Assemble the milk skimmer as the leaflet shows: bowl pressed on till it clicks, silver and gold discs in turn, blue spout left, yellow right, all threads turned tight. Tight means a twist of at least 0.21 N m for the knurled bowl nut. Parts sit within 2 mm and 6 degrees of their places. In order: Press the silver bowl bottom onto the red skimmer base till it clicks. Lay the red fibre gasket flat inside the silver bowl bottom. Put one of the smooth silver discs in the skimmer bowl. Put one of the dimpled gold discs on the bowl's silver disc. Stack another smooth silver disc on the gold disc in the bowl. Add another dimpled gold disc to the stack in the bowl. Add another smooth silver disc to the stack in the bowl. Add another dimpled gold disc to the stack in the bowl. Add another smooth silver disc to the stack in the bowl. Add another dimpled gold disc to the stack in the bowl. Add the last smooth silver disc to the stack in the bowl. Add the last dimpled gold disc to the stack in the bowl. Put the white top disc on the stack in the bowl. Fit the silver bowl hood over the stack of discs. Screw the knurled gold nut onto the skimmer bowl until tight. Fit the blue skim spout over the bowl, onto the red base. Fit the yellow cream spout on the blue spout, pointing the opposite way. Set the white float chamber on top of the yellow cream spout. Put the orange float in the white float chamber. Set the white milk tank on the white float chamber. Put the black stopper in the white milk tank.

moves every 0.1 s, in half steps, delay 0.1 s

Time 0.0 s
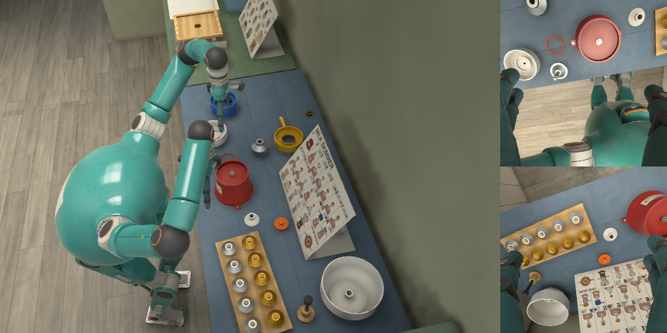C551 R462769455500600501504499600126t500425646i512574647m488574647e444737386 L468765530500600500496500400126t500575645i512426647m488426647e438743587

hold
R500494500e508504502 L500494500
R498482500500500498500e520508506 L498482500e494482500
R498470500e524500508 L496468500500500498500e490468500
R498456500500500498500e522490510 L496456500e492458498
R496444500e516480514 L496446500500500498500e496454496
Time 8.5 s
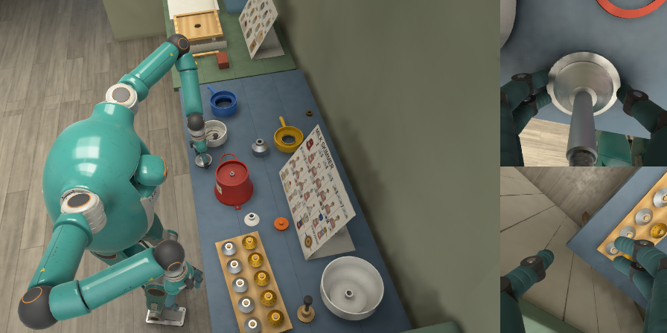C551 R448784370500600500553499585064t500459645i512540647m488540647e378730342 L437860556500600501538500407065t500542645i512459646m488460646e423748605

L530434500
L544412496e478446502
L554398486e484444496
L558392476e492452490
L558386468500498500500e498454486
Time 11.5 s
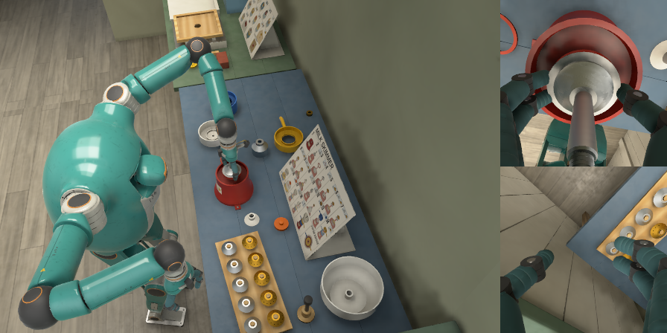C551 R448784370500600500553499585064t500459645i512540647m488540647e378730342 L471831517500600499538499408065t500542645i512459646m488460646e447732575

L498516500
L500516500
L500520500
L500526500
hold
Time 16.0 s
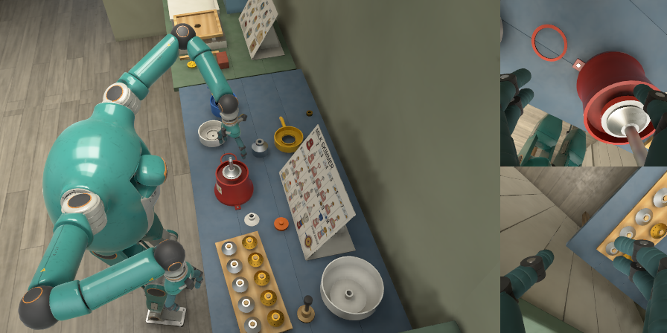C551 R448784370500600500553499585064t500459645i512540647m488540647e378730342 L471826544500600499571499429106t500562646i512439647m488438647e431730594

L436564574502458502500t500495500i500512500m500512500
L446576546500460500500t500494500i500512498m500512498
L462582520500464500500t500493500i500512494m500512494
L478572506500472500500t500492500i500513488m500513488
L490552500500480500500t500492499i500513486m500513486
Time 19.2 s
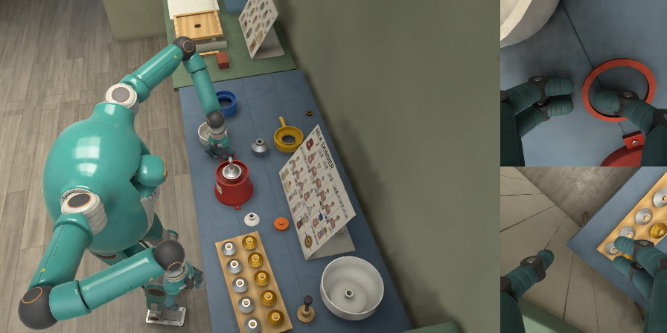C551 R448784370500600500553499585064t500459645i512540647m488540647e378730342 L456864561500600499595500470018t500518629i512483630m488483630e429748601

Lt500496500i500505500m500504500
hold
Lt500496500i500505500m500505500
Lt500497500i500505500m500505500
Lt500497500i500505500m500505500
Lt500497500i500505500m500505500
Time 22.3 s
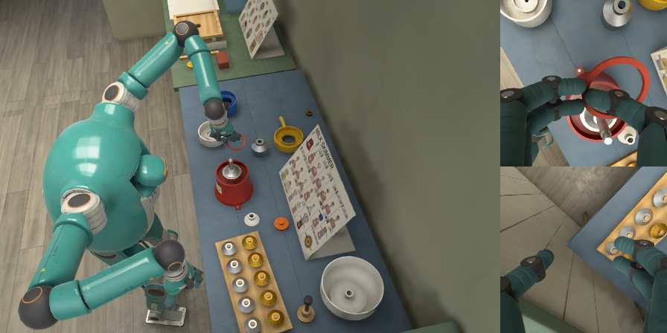C551 R448784370500600500553500585064t500459645i512540647m488540647e378730342 L468805533510595531595500470000t500510630i512494630m488494630e438719581

L474482408514500496500
L470504438510500496500
L474518468506500498500
L484514488
hold
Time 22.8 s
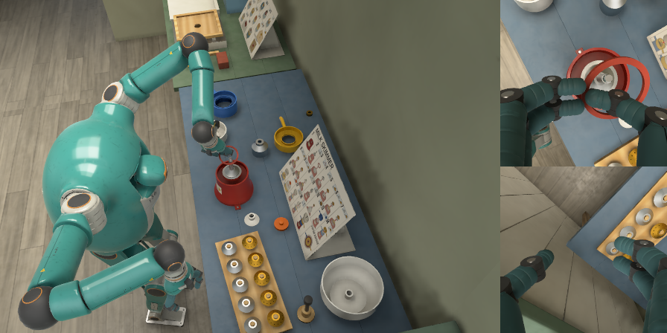C551 R448784370500600500553500585064t500459645i512540647m488540647e378730342 L462803516513591541595500470000t500510630i512494630m488494630e448716558

Lt500496496i500503499m500501500
hold
L500504500500502498500
L500512502498506490500
L502524504496508484500e500498500
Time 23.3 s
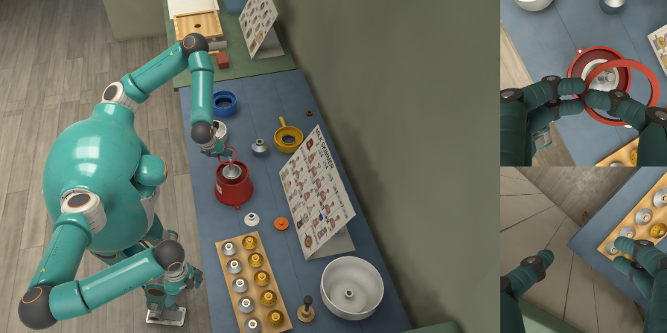C551 R448784370500600500553499585064t500459645i512540647m488540647e378730342 L462804516514590540595499469000t500510629i512493631m488493631e448716557

L500536504494508484500
L500546502498506486500
L500550502508504490500
L500550502518502492500t500497499i500504497m500503498
L500548500526500492500
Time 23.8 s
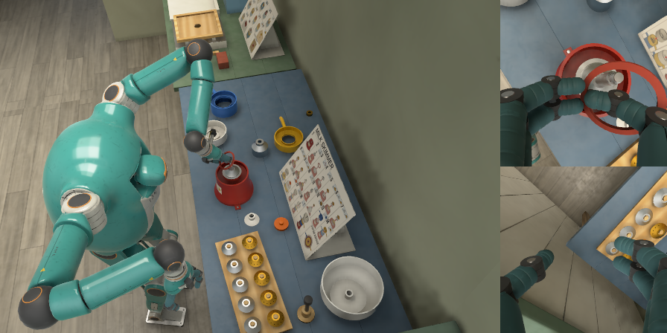C551 R448784370500600500553499585064t500459645i512540647m488540647e378730342 L462815517528587541592488463000t500509628i512493632m488493631e451720554

L500542502530500490500
L500534502522500492500
L498528502512500496500
L496526502506500500500
L496522504t500498499i500502498m500499500
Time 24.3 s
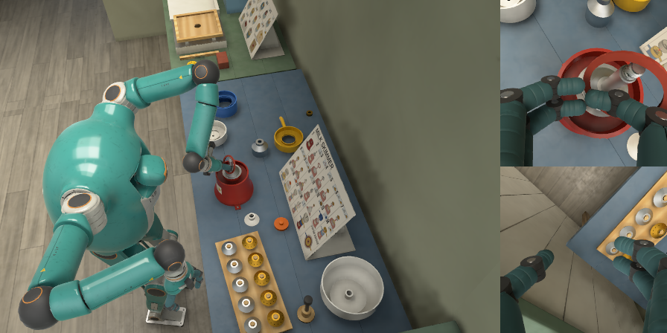C551 R448784370500600500553499585064t500459645i512540647m488540647e378730342 L463823517533576556592488462000t500510629i512493631m488495629e457728538

L500508502t500503501i500496501m500497500
Lt500508502i500490502m500492501
L500500500t500506501i500492501
Lt500504501
hold
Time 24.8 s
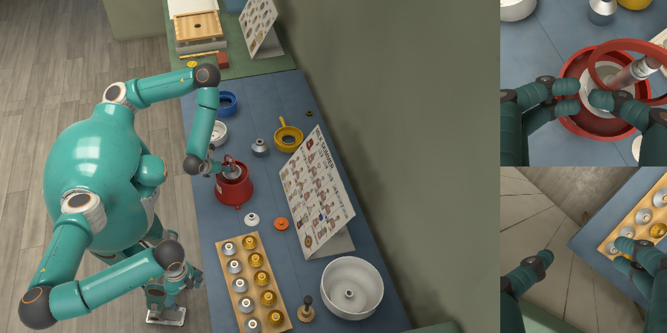C551 R448784370500600500553499585064t500459645i512540647m488540647e378730342 L462826518533576557592489461008t500514629i512488631m488489630e458731536

L500496498
L500482494m500499500
L498468492e490472496
L496460490
L496458490498500502500
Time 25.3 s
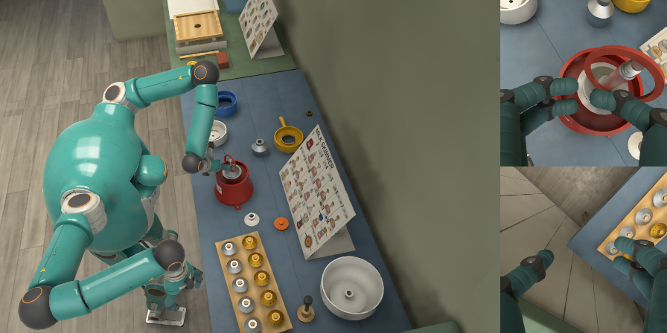C551 R448784370500600500553499585064t500459645i512540647m488540647e378730342 L462822517533576556592489461010t500514629i512487631m488487630e457728536

L498460492486500506500
L500456494474500508500
L500450498468500510500
L500450498466500510500
L500458500470500510500
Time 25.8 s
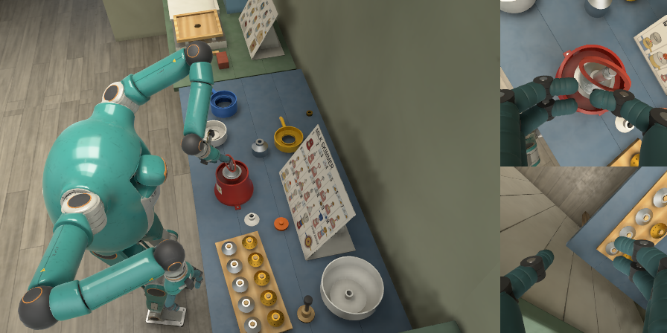C551 R448784370500600500553499585064t500459645i512540647m488540647e378730342 L462811515529586543592488463010t500514629i512487631m488487630e452718549

L500470500478500508500
hold
hold
L502500498
hold
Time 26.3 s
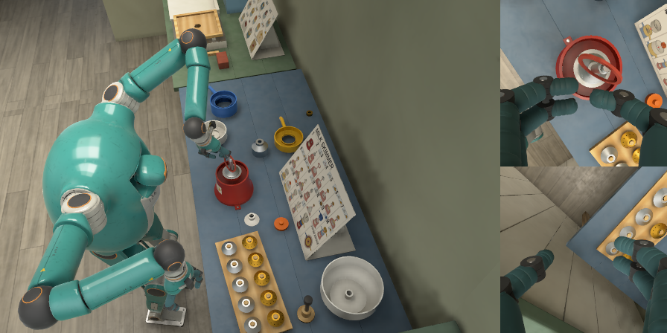C551 R448784370500600500553499585064t500459645i512540647m488540647e378730342 L461805514524593529593487465010t500514629i512487631m488487630e446715563

L502496502496500502500t500506500i500494500m500494500
L504486506490502508500t500514501i500486500m500486500
L512478512482504518500t500520503i500478505m500478505
L524476522474508526500t500519510i500474516m500474516
L532482528470510528500t500520515i500479515m500479515
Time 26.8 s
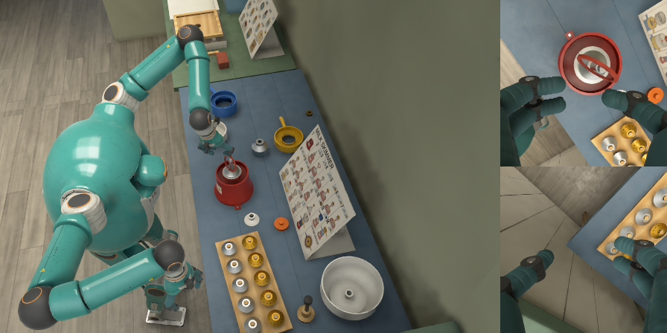C551 R448784370500600500553499585064t500459645i512540647m488540647e378730342 L463801515515597519593492464041t500530632i512471634m488471634e443716570

L528496524472508522500i500488509
L518506514478506516500i500496503
L508506506
hold
L500500500500500500500t500501499
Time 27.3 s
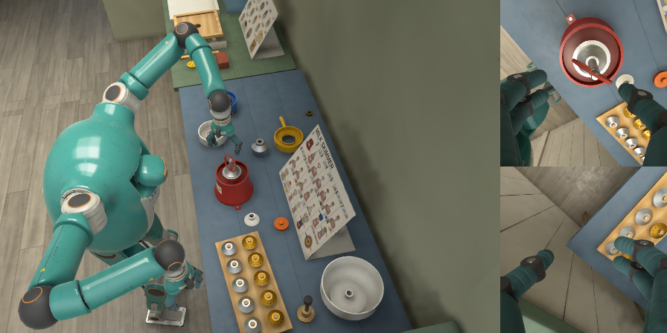C551 R448784370500600500553499585064t500459645i512540647m488540647e378730342 L468801519500600500591500459075t500547646i512454647m488454647e437722584

L500506500e500496496
L500524500
L498544500
L498566500
L500572500
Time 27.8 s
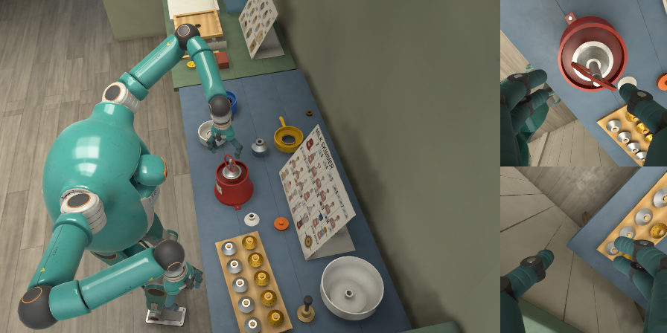C551 R448784370500600500553499585064t500459645i512540647m488540647e378730342 L468807519500600500591500459076t500547645i512454647m488454647e438723583

L500562502
L498544500
L500522500
hold
L500500500
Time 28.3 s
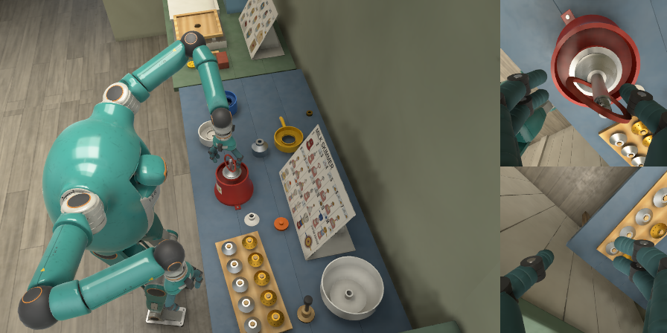C551 R448784370500600500553499585064t500459645i512540647m488540647e378730342 L468819519500600500591500459076t500548645i512454647m488454647e443730582

hold
Li500499500m500499500
Lt500505502i500494501m500494501
Lt500515503i500485502m500485502
Lt500523501i500480501m500478501
Lt500521499i500480499m500481500
Lt500514497i500486498m500486498
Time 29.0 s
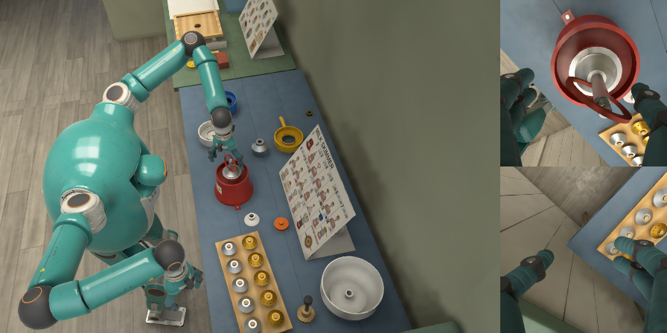C551 R448784370500600500553499585064t500459645i512540647m488540647e378730342 L468819519500600500591500459112t500566648i512437649m488436648e442730582

hold
Lt500502499
hold
L500500500500498502500t500494500i500505500m500505500
L502496500500490502500t500488500i500511500m500512500
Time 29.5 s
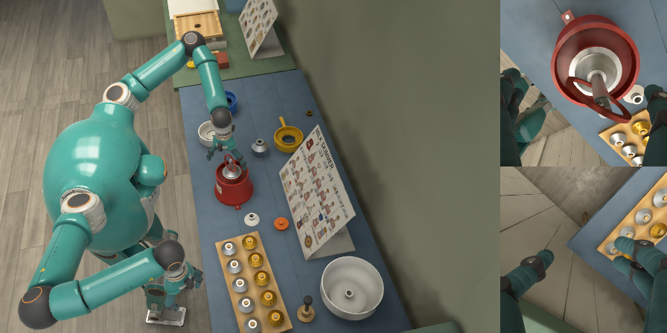C551 R448784370500600500553499585064t500459645i512540647m488540647e378730342 L468819519500600500591500460126t500575645i512427647m488427647e442730582

L504494500500478504500t500488500i500511500e502490494
L506490500500468506500t500490499i500510499m500510499
L506488498500464506500t500493499i500510499m500511499
L508484498498460506500t500495500i500510500m500511500
L508486498498460508500t500495500i500511500m500512500
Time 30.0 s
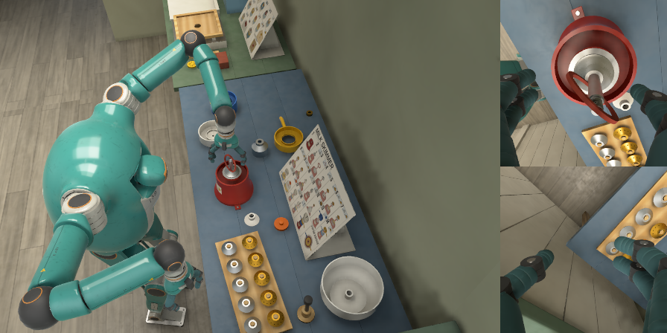C551 R448784370500600500553499585064t500459645i512540647m488540647e378730342 L469817519496600499599504484097t500559645i512444647m488445646e443729581

L506486500500460508500t500494500i500512500m500513500
L506486498500460508500t500492500i500511500m500512500
L508486498498458506500t500491500i500512500m500512500
L508488500498458506500t500491500i500512500m500512500
L506488500500460508500t500491500i500512500m500512500
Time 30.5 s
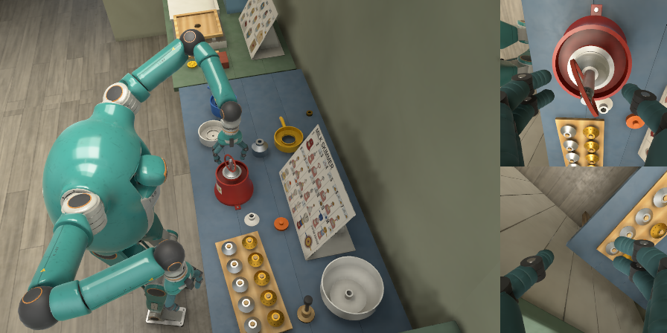C551 R448784370500600500553499585064t500459645i512540647m488540647e378730342 L470813518490599495597511523070t500549645i512460647m488462647e442728581

L506486500500460508500t500491500i500512500m500512500
L506486500498460508500t500490500i500512500m500512500e496490498
L506488500498462506500t500488500i500506500m500505500
L506490500500470506500t500488500i500506500m500505500
L504494500500478504500t500488500
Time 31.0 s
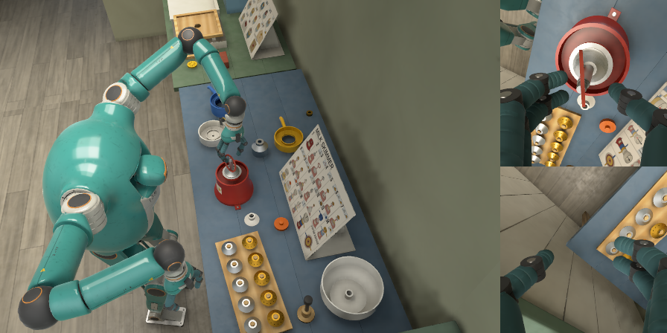C551 R448784370500600500553499585064t500459645i512540647m488540647e378730342 L472810518486599490583517553042t500535646i512475647m488477647e441726581

Lt500499500
Lt500499500m500501500
L500500500500500500500t500499500i500501500
Lt500494499i500504499m500503499
Lt500495500i500506500m500505500
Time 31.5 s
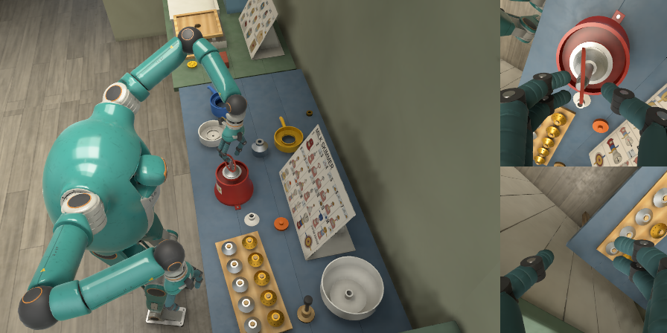C551 R448784370500600500553499585064t500459645i512540647m488540647e378730342 L472809518485598488577519561031t500527646i512479647m488479647e441726582

L498504498t500495500
L496506498t500496500i500505500m500504500
L498506498t500495500i500505500m500505500
Lt500495500i500505500m500505500
Lt500496500i500505500m500504500
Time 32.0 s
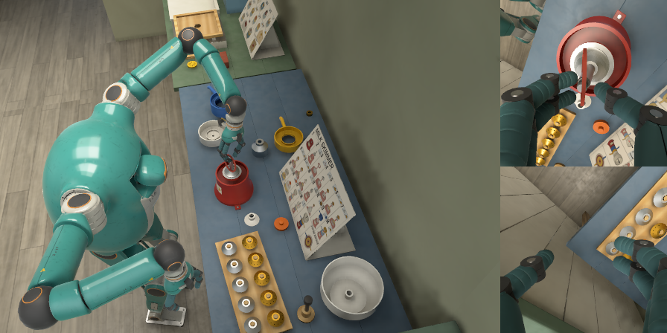C551 R448784370500600500553499585064t500459645i512540647m488540647e378730342 L472810518485598488577519561016t500519645i512486647m488486646e441726581

Lt500495500i500505500m500505500
Lt500495500i500505500m500505500
Li500505500m500505500
Lt500495500i500505500m500505500
Lt500495500m500504500
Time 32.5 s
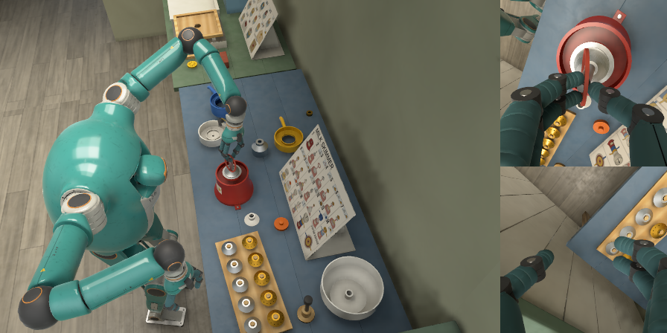C551 R448784370500600500553499585064t500459645i512540647m488540647e378730342 L472810518485598488577519561003t500513645i512493647m488492647e441726581

Lt500499499i500502499m500501499
Lt500496498i500505498m500504498
L500500502498500502500i500505497
L504496504494498508500t500494498i500506498m500505498
L506494508488494514500i500505498
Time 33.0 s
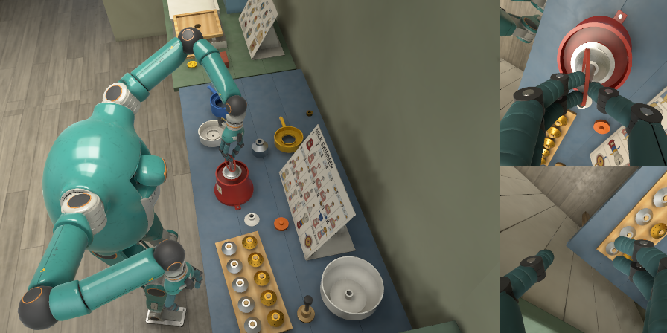C551 R448784370500600500553499585064t500459645i512540647m488540647e378730342 L472810518484598487577520561001t500512645i512494647m488493647e441726582

L506496512480488520500
L508500514476482524500
L508504516474476526500t500495498
L506508516474474526500
L504510516474474524500
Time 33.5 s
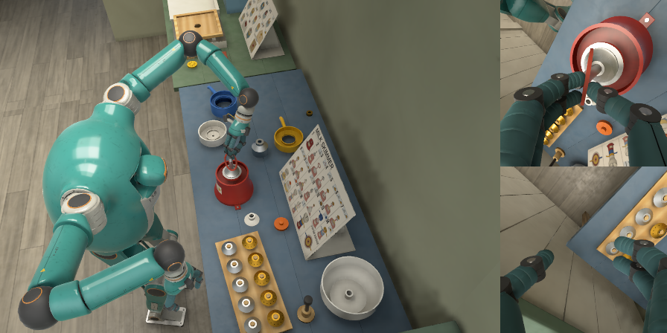C551 R448784370500600500553499585064t500459645i512540647m488540647e378730342 L474809520469588465560547565000t500511645i512495647m488492647e440733587

L502514516472472522500t500497498i500503498
L500518514470472518500t500497499m500504499
L500522514470472518500i500503499
L498522512470472516500
L498524512472474514500
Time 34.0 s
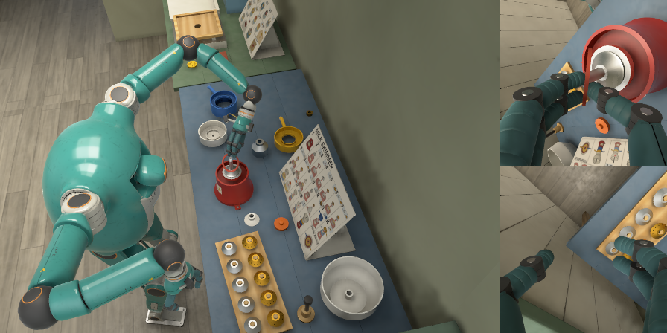C551 R448784370500600500553499585064t500459645i512540647m488540647e378730342 L474813523466568435532573560001t500511645i512494647m488493647e435743595

L496528510474478512500
L494532506476482510500
L494530502480486506500
L496524502486490504500
L498512500492494502500
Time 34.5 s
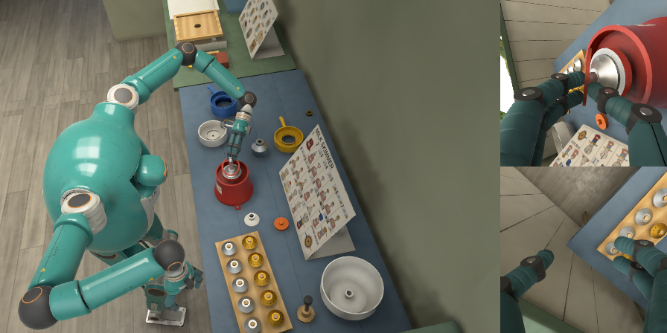C551 R448784370500600500553499585064t500459645i512540647m488540647e378730342 L473820525474549417515587547001t500512646i512494647m488493647e431754600

L500504500
hold
hold
L498504496496498504500
L498508494494498508500
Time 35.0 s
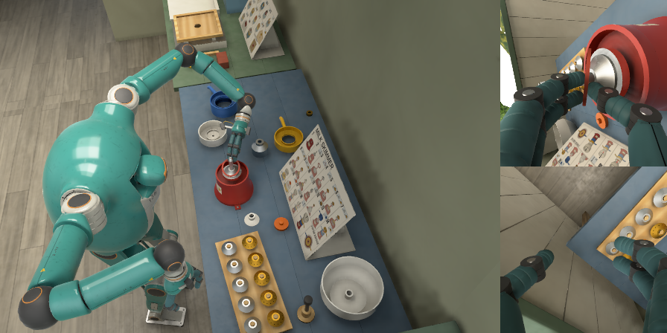C551 R448784370500600500553499585064t500459645i512540647m488540647e378730342 L473821525475547415513588545001t500512646i512494647m488493647e430756601

L500510494494498506500
L500508496496500504500t500497499i500503499m500502499
L498506500t500499500i500501500m500501500
L500502502500500500500t500501500i500499500m500499500
Lt500502500i500498500m500498500
